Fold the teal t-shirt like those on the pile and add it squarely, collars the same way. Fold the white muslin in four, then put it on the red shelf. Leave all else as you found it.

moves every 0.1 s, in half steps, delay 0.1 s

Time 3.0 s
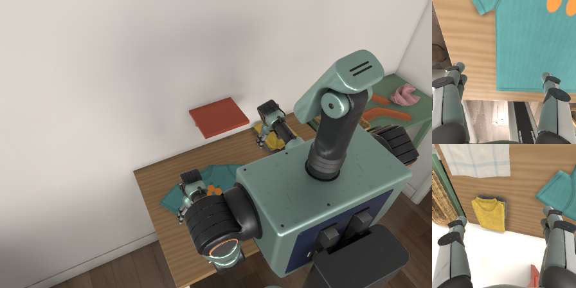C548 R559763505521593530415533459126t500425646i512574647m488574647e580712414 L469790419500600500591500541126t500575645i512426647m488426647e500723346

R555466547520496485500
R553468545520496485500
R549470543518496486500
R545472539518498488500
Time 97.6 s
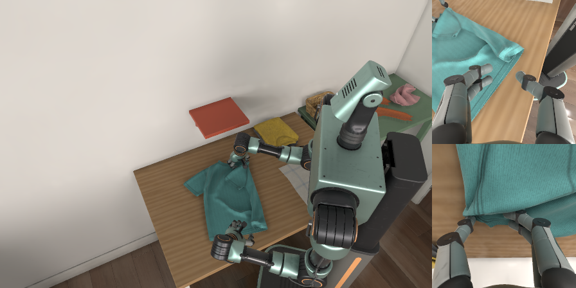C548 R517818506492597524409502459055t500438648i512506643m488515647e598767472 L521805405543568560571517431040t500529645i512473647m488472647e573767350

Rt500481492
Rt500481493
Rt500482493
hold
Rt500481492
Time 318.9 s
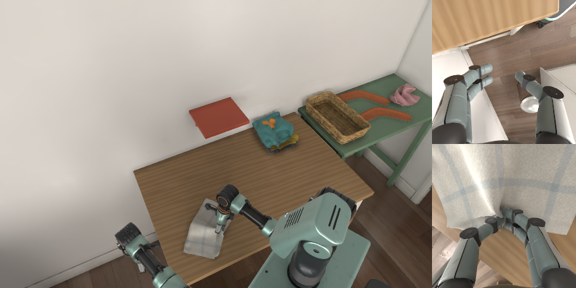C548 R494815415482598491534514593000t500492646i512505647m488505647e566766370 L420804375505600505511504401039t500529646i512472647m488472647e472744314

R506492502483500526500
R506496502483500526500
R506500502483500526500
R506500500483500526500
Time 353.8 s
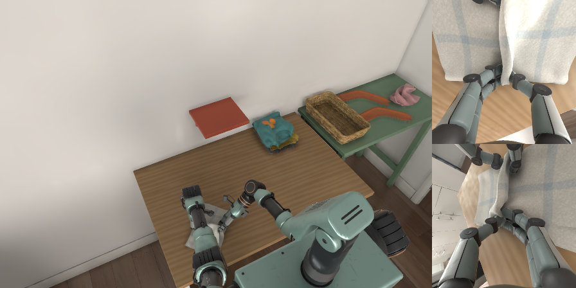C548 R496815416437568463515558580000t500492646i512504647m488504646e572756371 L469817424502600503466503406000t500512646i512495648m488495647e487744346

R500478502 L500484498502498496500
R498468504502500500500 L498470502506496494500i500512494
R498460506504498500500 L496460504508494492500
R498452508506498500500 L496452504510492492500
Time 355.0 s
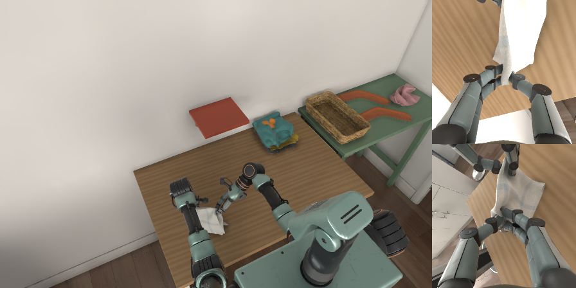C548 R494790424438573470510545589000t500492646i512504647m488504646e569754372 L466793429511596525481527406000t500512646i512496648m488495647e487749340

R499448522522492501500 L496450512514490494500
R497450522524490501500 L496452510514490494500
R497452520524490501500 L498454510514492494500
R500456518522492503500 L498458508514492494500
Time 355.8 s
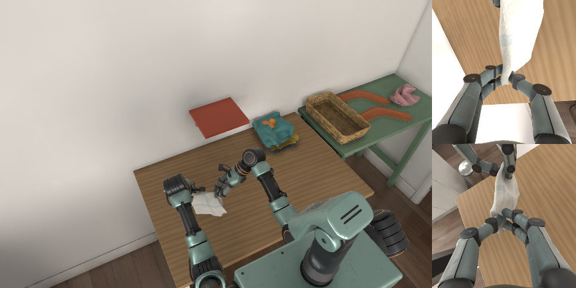C548 R493772433440579487499516599000t500492646i512504647m488504646e564751374 L465775434514589544494545411000t500512646i512496648m488495647e487750339

R500494500 L500496498
hold
hold
hold
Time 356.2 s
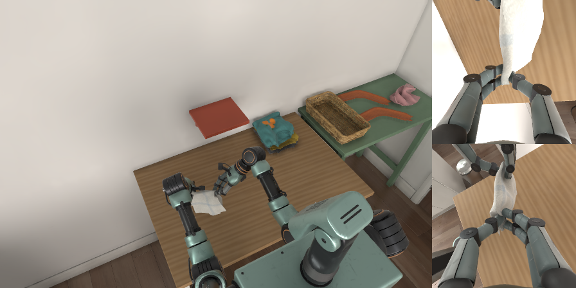C548 R493771434440579489499514599000t500492646i512504647m488504646e564751374 L465774435514588545495546411000t500512646i512496648m488495647e486750339

hold
hold
hold
hold
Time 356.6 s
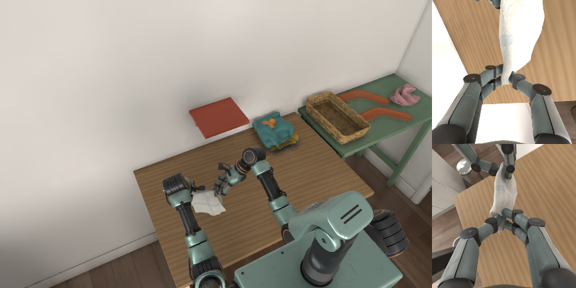C548 R493771434439579489499514599000t500492646i512504647m488504646e564751374 L465774435514588545495546411000t500512646i512496648m488495647e486750339

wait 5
R502492502506498500500 L500492500502498500500
R502484506510496502500 L500484502504496498500
R500474510514494502500 L500474504506496496500
R500468514516494500500 L500468506508496496500
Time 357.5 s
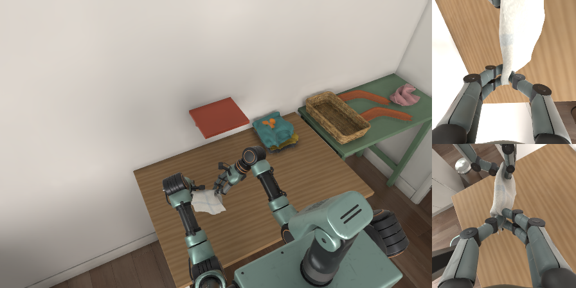C548 R493769435439579490497510599000t500492646i512504647m488504646e564751374 L465773435514587547496547412000t500512646i512496648m488495647e486750339

R500462518520492501500 L498462510510494496500
R499460520522492503500 L498460510510494496500
R499456522524492503500 L498456510510494496500
R497456522524492503500 L500456510508494496500
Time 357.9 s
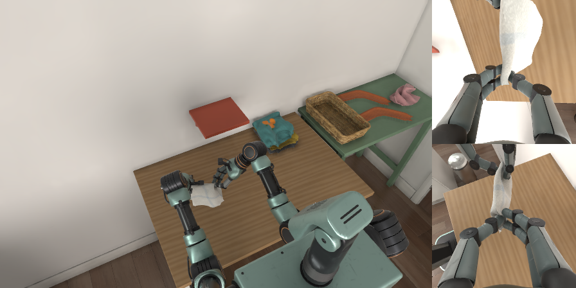C548 R493762439439579498492496600000t500492646i512504647m488504646e562749376 L464765437514584553501553415000t500512646i512496648m488495647e486749340

R497454522526492501500 L498454512508494496500
R497454522524494501500 L498454514508494496500
R497452524524494501500 L496454514510494496500
R497456522524494501500 L498456512510496496500
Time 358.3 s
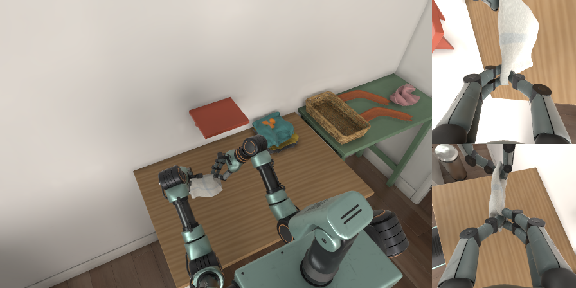C548 R492753445438578509487478597000t500492646i512504647m488504646e560747377 L464756441514580558507558419000t500512646i512496648m488495647e484747342

R497456522526494501500 L498456512508496496500
R497458520524494503500 L498456512508494498500
R497458522524494501500 L500458512510494496500
R497458524524494501500 L500458512510494496500
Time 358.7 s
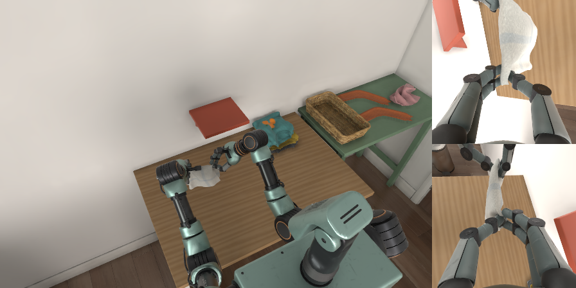C548 R491744450436575520482461590000t500492646i512504647m488504646e558744379 L463747444514576564511563423000t500512646i512496648m488495647e483745345

R495456524526494501500 L498456514510494496500
R497458524524494501500 L498456514510494496500
R495452524524492501500 L498452516510494496500
R495452526524492501500 L498450518510494496500
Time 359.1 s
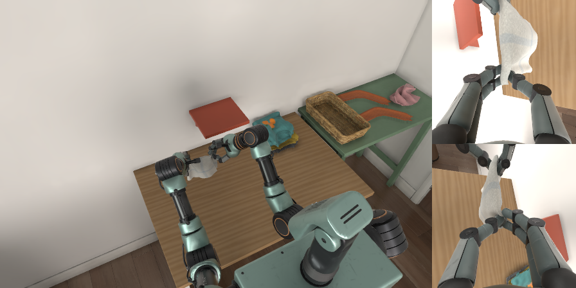C548 R490735456435570530478445581000t500492646i512505647m488504646e556741381 L462738447513570570516568428000t500512646i512496648m488495647e482742347

R493448530524494503500 L495448520510494494500
R493446530520494503500 L493446520510494494500
R491442532518494500500 L491442524510494496500
R489444530516496500500 L491444524510494496500
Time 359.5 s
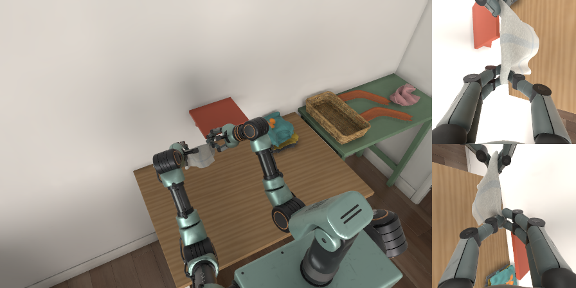C548 R488724463433564537475433570000t500492646i512505647m488504646e556737386 L461727452512565575522572434000t500512646i512496648m488495647e480738351

R489442532514496500500 L491444526508496498500
R489446530512496500500 L491446526508496498500
R489450530512498502500 L489448526506496498500
R491456526508498502500 L489456522504498498500
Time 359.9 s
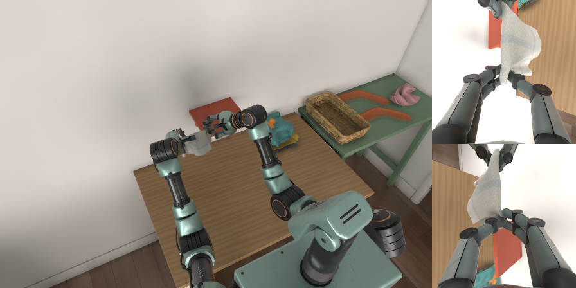C548 R485712470431560541472426561000t500492646i512505647m488504646e555729393 L459715458510560579526576440000t500511646i512496648m488495647e477731355

R491464522506498500500 L492462518504498498500
R494474514 L494474512
R498488506 L496486506
hold
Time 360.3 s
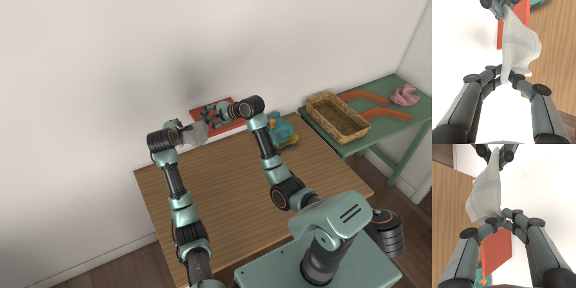C548 R483705475431558543472423558000t500492646i512505647m488504646e554723397 L457708463510558581528576442000t500511646i512496648m488495647e474724358

L502498496
L502498496
hold
hold
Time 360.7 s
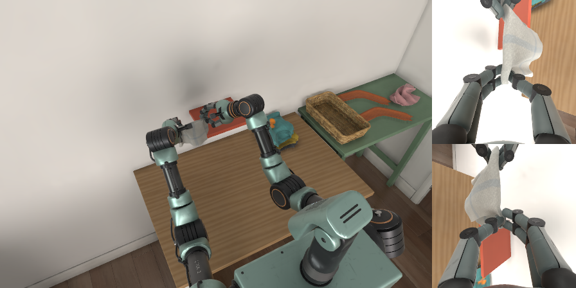C548 R483705476431558543472423558000t500492646i512505647m488504646e554722397 L457707463510558581528576442000t500511646i512496648m488495647e474724359

hold
hold
hold
B504494500
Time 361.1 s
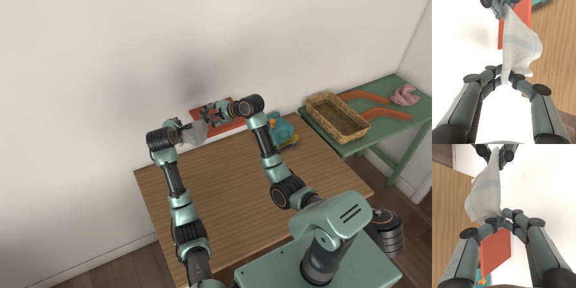C548 R483705476431558543472423558000t500492646i512505647m488504646e554722397 L457707463510558581528576442000t500511646i512496648m488495647e474724359

B511484499
B520473499
B527464499
B532457499
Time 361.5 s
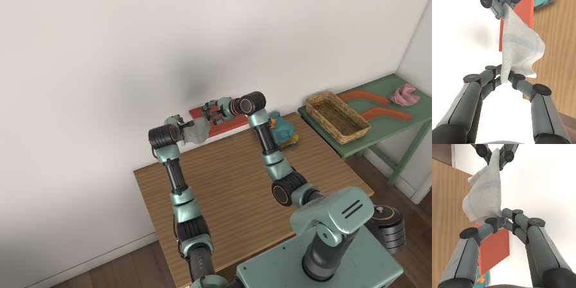C548 R486704480431558544472423557000t500492646i512505647m488504646e558722404 L460707468510557581528577442000t500511646i512496648m488495647e478724365

B535451499
B536450499
B537449499
B533454499
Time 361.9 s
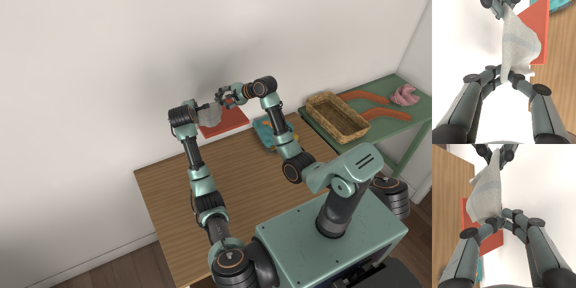C548 R499705505431558544473423558000t500492646i512505647m488504646e570722426 L473708493510558581528576442000t500511646i512496648m488495647e490724387

B529460499
B523468499
B516478499
B508489500
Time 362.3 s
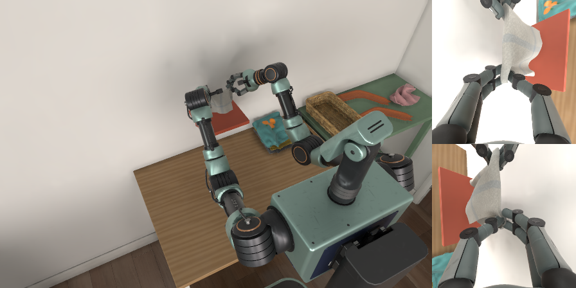C548 R511705524431557544473423558000t500492646i512505647m488504646e581722444 L485708513510558581527576441000t500511646i512496648m488495647e501724407

hold
hold
hold
hold
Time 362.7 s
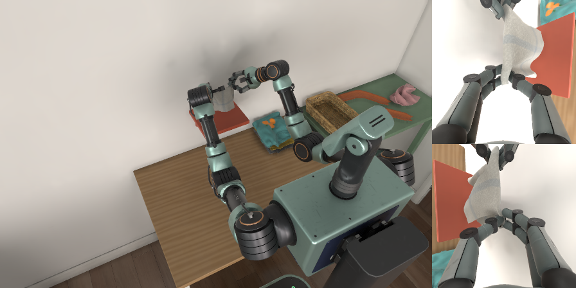C548 R512704526431557544473423558000t500492646i512505647m488504646e582722447 L486707514510558581528577442000t500511646i512496648m488495647e502724409

hold
hold
hold
hold
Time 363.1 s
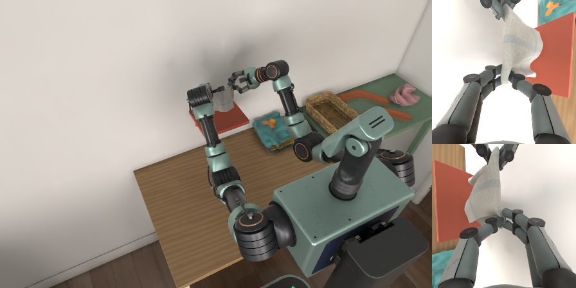C548 R512705527431558544473423558000t500492646i512505647m488504646e583722447 L486708515510558581527576441000t500511646i512496648m488495647e502724409

hold
hold
hold
hold
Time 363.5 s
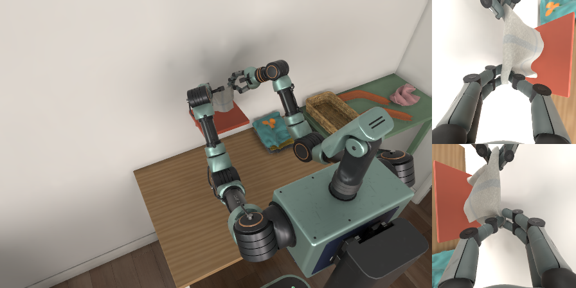C548 R512704526431558544473423558000t500492646i512505647m488504646e583722447 L486707514510558581527576442000t500511646i512496648m488495647e502724410

hold
hold
hold
hold
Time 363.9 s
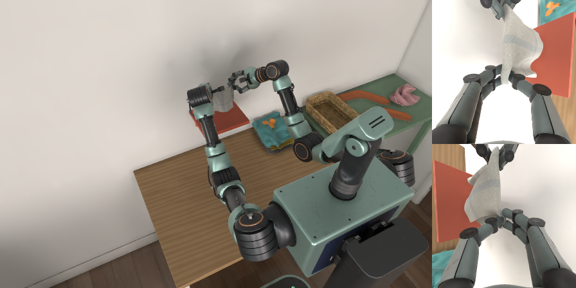C548 R512705526431558544473423558000t500492646i512505647m488504646e583722447 L486707515510558581527576442000t500511646i512496648m488495647e502724410

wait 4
R498498504 L498498502
R494498512502500500500 L492498510502500502500
R490500520504502500500 L488498518
R485504524 L483500524502498502500
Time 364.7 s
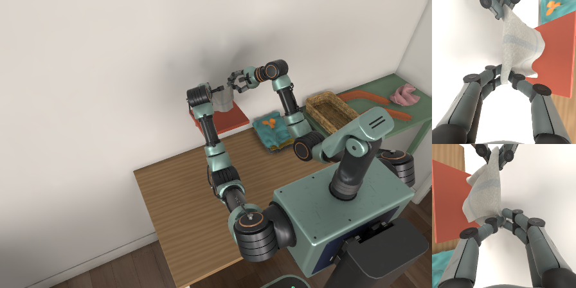C548 R511705528431557544473423558000t500492646i512505647m488504646e583721448 L485707516510558581527577442000t500511646i512496648m488495647e502723410

R483506530504502500500 L481504528504498502500
R483508534504502500500 L479506529504498504500
R483512534506502502500 L481508532504498504500
R483514532506502502500 L481508532506498504500
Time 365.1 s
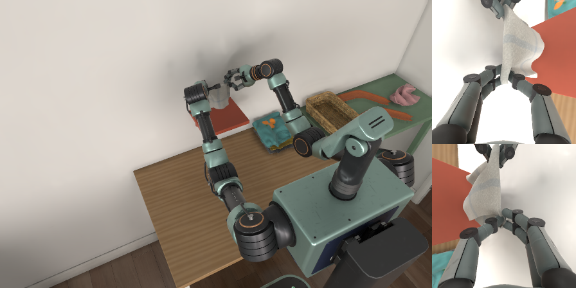C548 R507706535432556546473422556000t500492646i512505647m488504646e582717450 L481709522508556582526578444000t500511646i512496648m488495647e499719411

R485518532 L483514530
R485520530504502500500 L485518528504498502500
R487520526506502502500 L487520524504498502500
R492520520 L490522520504500502500
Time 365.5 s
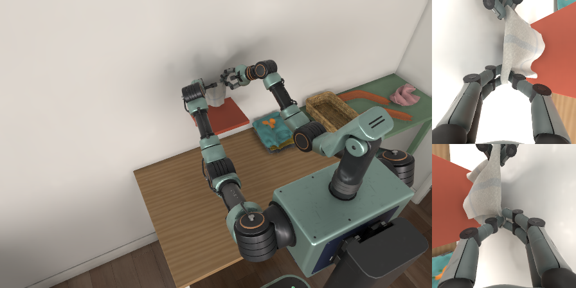C548 R503711542432555549475420554000t500492646i512505647m488504646e582712452 L477712530506554584525580446000t500511646i512496648m488495647e498715412

R496516514504500502500 L492516514504500502500
R498512508 L494512508
L498506502
R502498498
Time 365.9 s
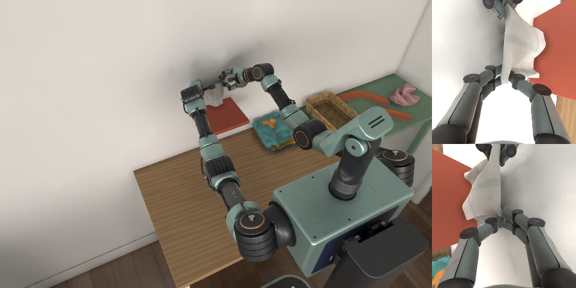C548 R501715546431552550476418552000t500492646i512505647m488504646e582711453 L475716534505553585525582448000t500511646i512496648m488495647e497713413

hold
hold
hold
hold
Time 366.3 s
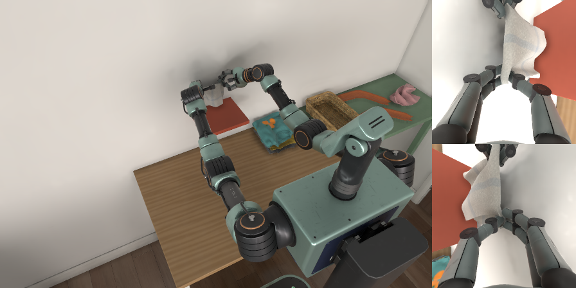C548 R501715546431552550476418552000t500492646i512505647m488504646e582711453 L475717534505553585525582448000t500511646i512496648m488495647e497713413

hold
hold
R504502494 L502500492
R506508492500500498500 L504506490
R508512488498500498500 L506512486498500500500
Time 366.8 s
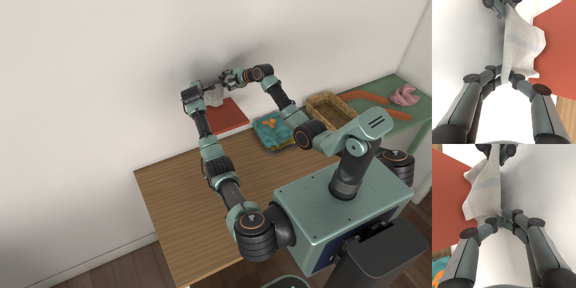C548 R502716546431552550476418552000t500492646i512505647m488504646e582711453 L475717533505553585525582448000t500511646i512496648m488495647e497713413

R508512484 L506512482
R511514478498500498500 L509514478498500498500
R513514476496500498500 L511514476496500498500
R515512474496500498500 L513512472
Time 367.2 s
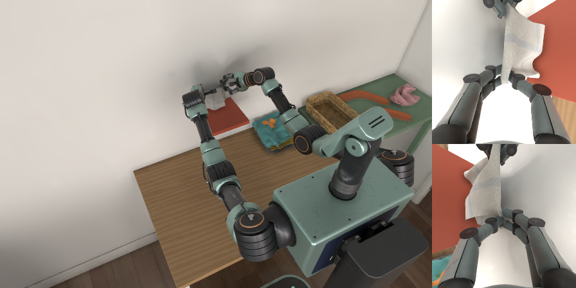C548 R503719543432554550474419553000t500492646i512505647m488504646e583716451 L476721530505554584525581447000t500511646i512496648m488495647e498718411

R515512472496500498500 L513510472496500498500
R513512474496500498500 L513512474494500498500
R513514474496500498500 L511512476494500498500
R513514476494500498500 L511516478496502498500
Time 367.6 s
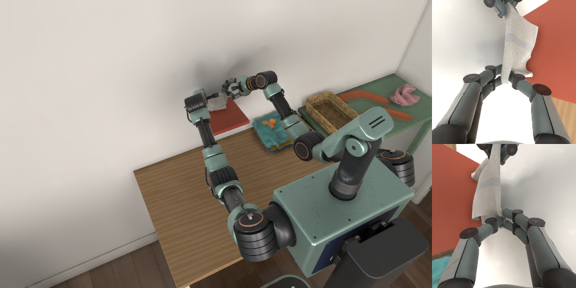C548 R506722538433557548473421556000t500492646i512505647m488504646e583722448 L479724525506557582526578444000t500511646i512495648m488495647e500723409

R513516476494500498500 L511516476496502498500
R513514476494500498500 L511514476494500498500
R513516476494500496500 L513514478494500498500
R513516478494500496500 L513514478494500496500
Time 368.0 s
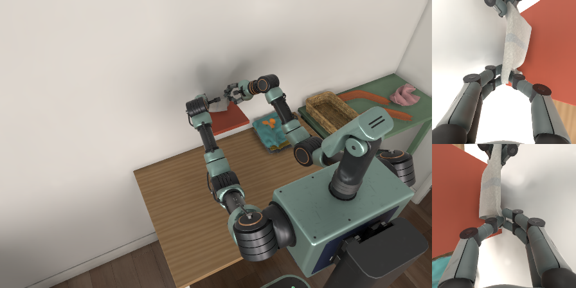C548 R508726533434560545472424559000t500492646i512505647m488504646e583726445 L481727521507560580528576441000t500511646i512495648m488495647e502728407

R513518478494500498500 L511514478494500496500
R511518476496500498500 L509516478494500498500
R511516478496500498500 L508516480496500498500
R511518478496500498500 L510518480496500498500
